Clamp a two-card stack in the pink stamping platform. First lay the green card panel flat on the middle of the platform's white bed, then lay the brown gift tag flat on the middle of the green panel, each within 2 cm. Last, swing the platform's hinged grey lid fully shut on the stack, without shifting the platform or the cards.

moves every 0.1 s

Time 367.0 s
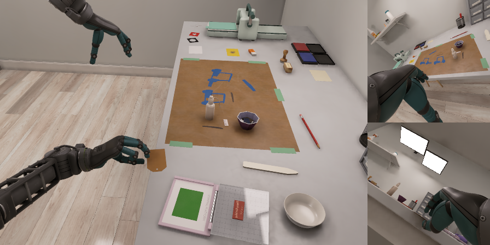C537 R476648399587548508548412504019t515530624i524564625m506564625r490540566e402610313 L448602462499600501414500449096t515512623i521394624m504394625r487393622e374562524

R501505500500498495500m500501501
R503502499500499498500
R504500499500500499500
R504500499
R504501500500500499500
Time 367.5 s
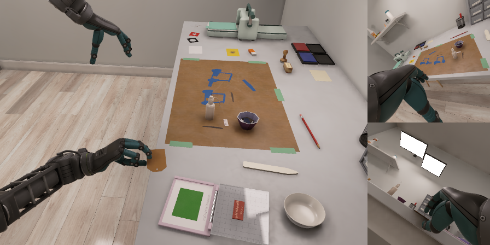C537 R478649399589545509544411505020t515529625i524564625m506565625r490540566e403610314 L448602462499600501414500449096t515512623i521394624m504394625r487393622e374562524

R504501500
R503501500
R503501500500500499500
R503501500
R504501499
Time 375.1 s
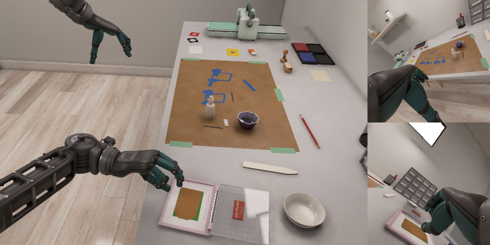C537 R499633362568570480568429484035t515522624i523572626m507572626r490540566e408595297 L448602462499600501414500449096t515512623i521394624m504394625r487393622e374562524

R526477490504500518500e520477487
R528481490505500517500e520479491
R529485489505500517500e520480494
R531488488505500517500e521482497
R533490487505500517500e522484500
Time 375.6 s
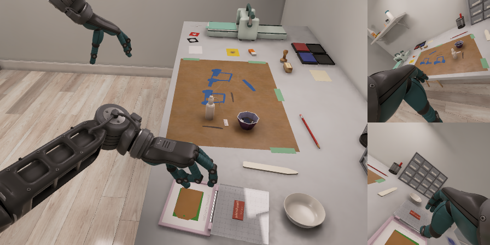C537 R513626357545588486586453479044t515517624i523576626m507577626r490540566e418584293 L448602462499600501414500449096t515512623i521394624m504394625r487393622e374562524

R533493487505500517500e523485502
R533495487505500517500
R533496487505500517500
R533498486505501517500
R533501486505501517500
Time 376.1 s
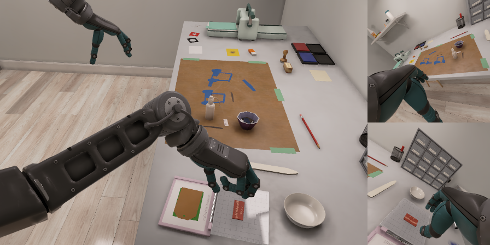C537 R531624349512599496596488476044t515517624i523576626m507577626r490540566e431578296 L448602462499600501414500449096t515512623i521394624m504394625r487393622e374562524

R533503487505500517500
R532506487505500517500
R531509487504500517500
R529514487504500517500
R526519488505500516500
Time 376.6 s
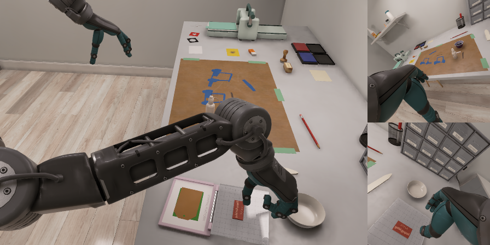C537 R546629343479598505595522477044t515517624i523576626m507577626r490540566e446580311 L448602462499600501414500449096t515512623i521394624m504394625r487393622e374562524

R519526492505501516500
R510529495504501515500
R503520498502500510500
hold
hold
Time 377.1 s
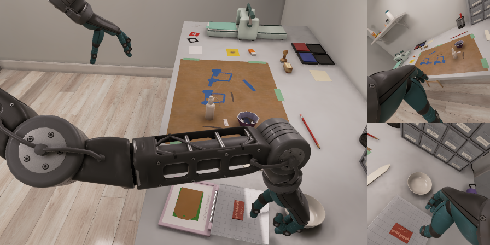C537 R550638342461592510589540479044t515517624i523576626m507577626r490540566e457578328 L448602462499600501414500449096t515512623i521394624m504394625r487393622e374562524

hold
R501504500
R502509500
R501511500
R501510499
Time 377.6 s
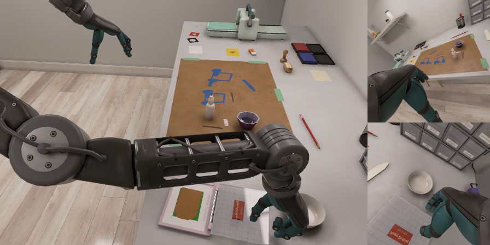C537 R550642342462592509589539478044t515517624i523576626m507577626r490540566e457578329 L448602462499600501414500449096t515512623i521394624m504394625r487393622e374562524

R501510499
R500510500
R500507500
hold
hold
hold
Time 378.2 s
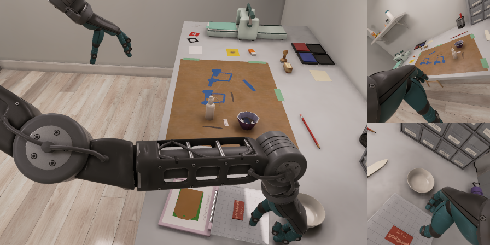C537 R550645342462592509589539478044t515517624i523576626m507577626r490540566e457579330 L448602462499600501414500449096t515512623i521394624m504394625r487393622e374562524

R500501500
R500503500
Ri501502500
hold
hold
R493501502i501504500
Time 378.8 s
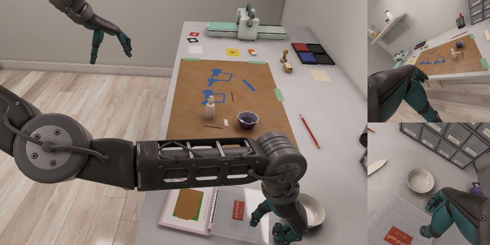C537 R551645342462592509590539478043t515517624i524574625m507576625r490540566e458579331 L448602462499600501414500449096t515512623i521394624m504394625r487393622e374562524

R488500503
R488500503i500503500
R493501502
R496500502
hold
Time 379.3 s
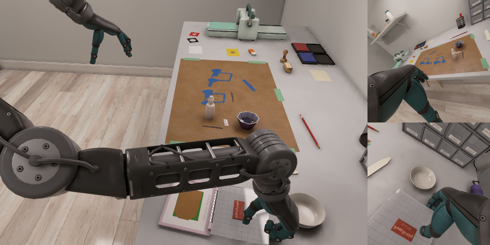C537 R546645343462592509589539478046t515517624i524578625m507577626r490540566e454582326 L448602462499600501414500449096t515512623i521394624m504394625r487393622e374562524

R498498500i500499500
R499494500
R499489500
R499485501i500498500
R496481501m499499499
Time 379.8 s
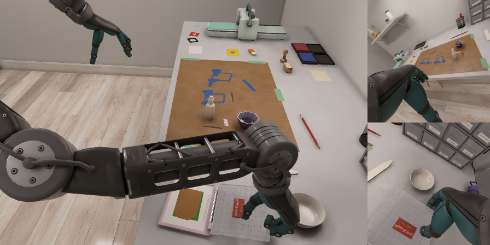C537 R546640343462592509589539478045t515517624i524578625m507577626r490540566e454581324 L448602462499600501414500449096t515512623i521394624m504394625r487393622e374562524

R494479502i500498500
R491477502500500499500
R488475503500500498500i500498500
R483475504499500497500
R481476505499500497500
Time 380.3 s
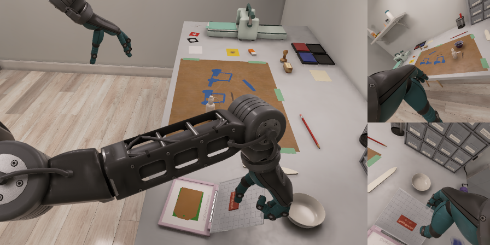C537 R539627344466594508591535477044t515517624i524576625m506576625r490540566e449580315 L448602462499600501414500449096t515512623i521394624m504394625r487393622e374562524

R479479506499500496500
R480482506499500496500e486492477
R487490504i500501500
hold
hold
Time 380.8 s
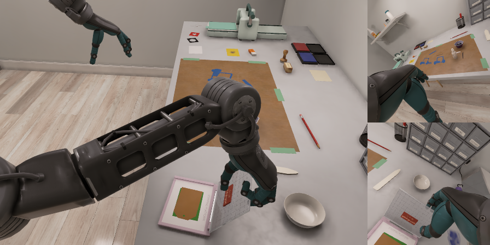C537 R533621346470595507592531477044t515517624i524576625m506576625r490540566e444577306 L448602462499600501414500449096t515512623i521394624m504394625r487393622e374562524

R500500500
R499500500500499499500t500506500i500494500m501495500
R494497501499499495500t500512500i500488500m501489500
R488494503498500491500t500512500i500488500m500489500
R482494504497500488500i500495500
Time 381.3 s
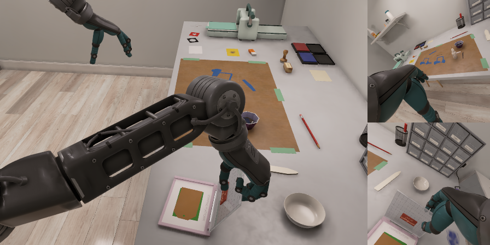C537 R530619347479598505595522477022t516528624i524565625m506566625r490540566e440576302 L448602462499600501414500449096t515512623i521394624m504394625r487393622e374562524

R477496506497500487500t500509498i499495499m500496499r500500499
R475498508496500486500t502522492i498488496m500490496r500500497
R474499508496500484500t503532485i497482493m499484493
R474501508496499483500t503525488i498486495r500500497
R474503507496499483500t502513495i499491497m500493498r500500497
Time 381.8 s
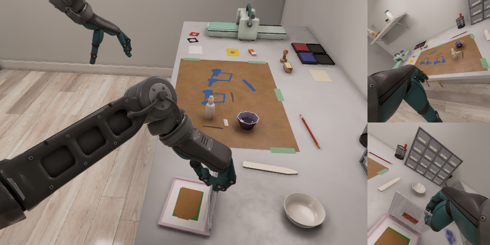C537 R517619350509600498597491477000t516543620i523558623m506558622r490540562e427574291 L448602462499600501414500449096t515512623i521394624m504394625r487393622e374562524

R472507508496500483500t501509497i499493498m500495499r500500497
R469512508496500482500t501507497i499494498m500497499r500500497e468515494
R469517508496500482500t500503499i500497500m500499500r500501497
R471521507496500483500t500499500i500499500m500501500r500501497
R473525507495500483500t500497501i501501500m500503501
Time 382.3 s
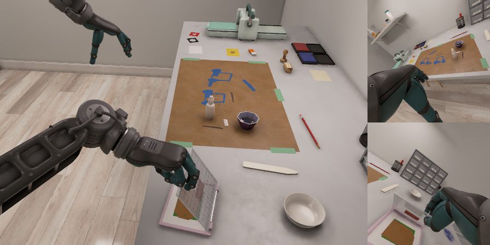C537 R503624353541591490588458478003t516539622i523557624m506558623r490541557e410582288 L448602462499600501414500449096t515512623i521394624m504394625r487393622e374562524

R476527506495500483500i501500501m500501502r500501499e475518505
R480527505496500483500t500500501i501500501e478518507
R483526504496500483500i500499500m500499500r500501501e480519510
R486525503496500485500t500500501m500499500e484517511
R490522503497500488500i500499500r500500502
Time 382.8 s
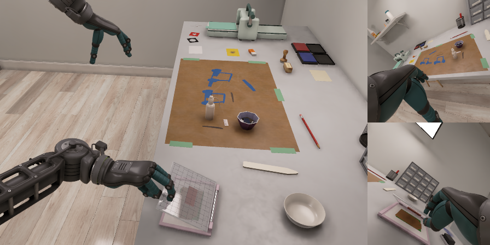C537 R494637355566573484571432482007t515536624i524558625m506559624r490542558e398592292 L448602462499600501414500449096t515512623i521394624m504394625r487393622e374562524

R494517502497500491500t500499500r500499503
R496514501498500493500
R496511501i500500501r500499503
R494509501m500501500
R494506501t500501500r500499502
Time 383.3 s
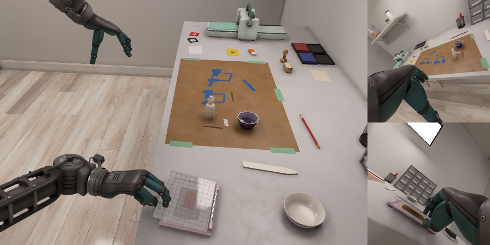C537 R492643356572567482565426484009t515534624i524559626m506559625r490541562e395597296 L448602462499600501414500449096t515512623i521394624m504394625r487393622e374562524

R494505501500500500500i500499499r500500502
R494504502
R494502502r500500501
R493500501t500501500
R491499502t500498500i500504500m500502500r500499502
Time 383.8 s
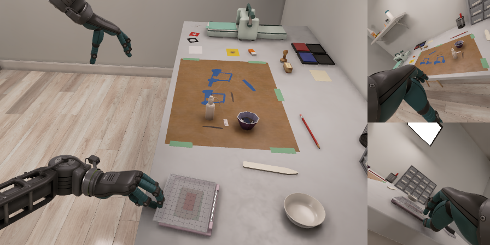C537 R488644357572567482565426484009t515535624i524558625m506559625r490541564e393597296 L448602462499600501414500449096t515512623i521394624m504394625r487393622e374562524

R486496503
R483494504
R488496503
hold
hold
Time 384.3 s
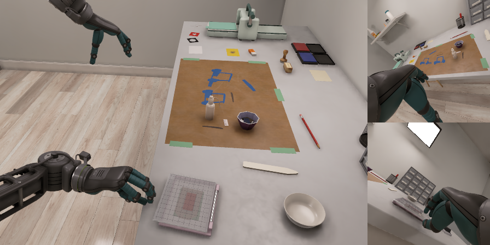C537 R483642358572567482565426484014t515533624i524562625m506561625r490540566e390596296 L448602462499600501414500449096t515512623i521394624m504394625r487393622e374562524

R500500500
R498498500t500493500i500506500m500507500
R491489502t500487500i500513500m500513500
R484479504e497491492
R481475505
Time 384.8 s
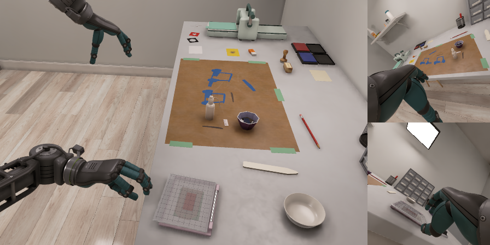C537 R478636359572567482565426484037t515521624i524574625m506573625r490540566e389594294 L448602462499600501414500449096t515512623i521394624m504394625r487393622e374562524

R481475505
R480474505
R480474505
R481474505
R482476505
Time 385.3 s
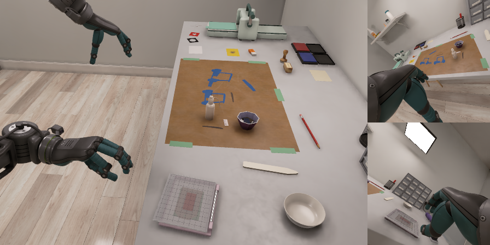C537 R468622362572567482565426484040t515520624i524575625m506574625r490540566e385590291 L448602462499600501414500449096t515512623i521394624m504394625r487393622e374562524

R489485503e499495496
Re503497497
hold
hold
hold
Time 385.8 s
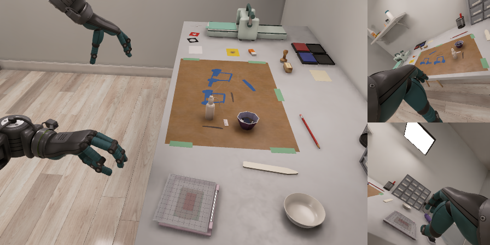C537 R466620362572567482565426484040t515520624i524575625m506574625r490540566e385589290 L448602462499600501414500449096t515512623i521394624m504394625r487393622e374562524

R499500500
hold
R500500500
hold
hold
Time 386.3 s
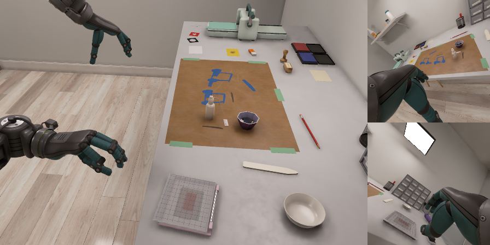C537 R466620362572567482565426484040t515520624i524575625m506574625r490540566e385589290 L448602462499600501414500449096t515512623i521394624m504394625r487393622e374562524

hold
hold
hold
hold
hold
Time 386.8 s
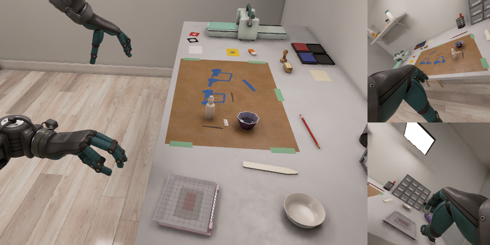C537 R466620362572567482565426484040t515520624i524575625m506574625r490540566e385589290 L448602462499600501414500449096t515512623i521394624m504394625r487393622e374562524

done
